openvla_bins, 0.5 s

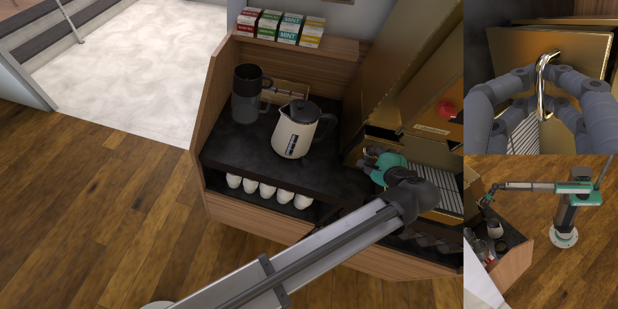R 462 8 671, 25 -32 91, 19 -91 -37, 0, tips 18 -5 145, 18 2 144, -18 3 144, -18 -3 144. Camera 703, 1 -56 -83

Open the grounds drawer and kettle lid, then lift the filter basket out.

104 187 88 128 128 128 0 128 129 128 128 129 129 128 129 130 128 128 129
